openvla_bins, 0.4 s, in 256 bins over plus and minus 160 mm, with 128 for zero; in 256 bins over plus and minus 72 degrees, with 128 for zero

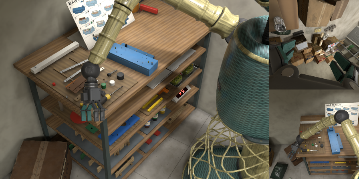R -191 143 1583, 4 100 -4, 57 -6 -82, 112. Base. Camera 1276, 0 -71 -70

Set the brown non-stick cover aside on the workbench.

57 45 165 148 124 138 255 128 128 128
